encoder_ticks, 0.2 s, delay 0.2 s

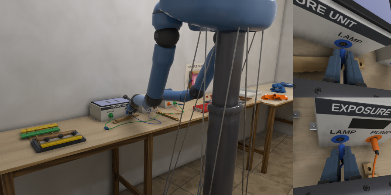R joints -14 18 66 -35 -45 -159, 684 -154 851, 72 -23 -65, 1 -94 35, 13. L joints -17 18 64 -1 -31 -152, 687 30 850, 75 -22 -62, 1 -94 34, 13. Torso joints 737. Base. Camera -770 966 1371, 78 -58 -23, -60 -80 1
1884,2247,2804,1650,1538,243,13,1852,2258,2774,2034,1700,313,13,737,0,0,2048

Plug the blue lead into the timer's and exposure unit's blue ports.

1890,2281,2752,1644,1555,250,0,1858,2290,2723,2044,1717,301,0,737,0,0,2048
